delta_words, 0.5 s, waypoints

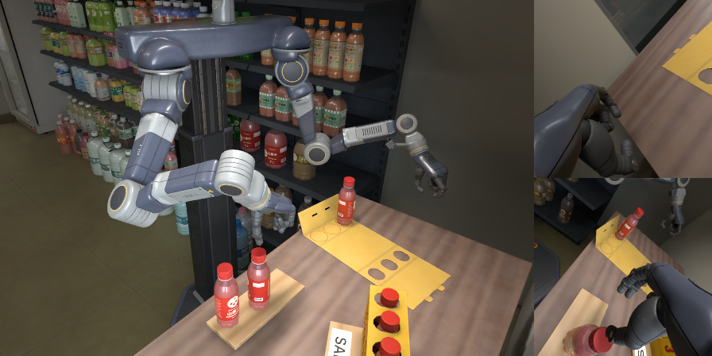R 9 530 698, 0 100 1, 67 -1 74, 51, tips 15 14 124, 23 79 125, 7 80 125, -10 40 66, -21 39 60. L 515 623 1016, 8 99 -15, -48 17 86, 22, tips 16 -21 107, 17 -73 107, 6 -43 74, -10 -40 66, -22 -39 60. Base. Camera 735, 0 48 88, 100 -1 0

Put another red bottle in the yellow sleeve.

R left 25 down 6 near 34 cw 4t500500500i500500500m500500500r500500500l500500500 L right 1 open 1t500501500i500500500m500501500r500500501l501500500 B500500500
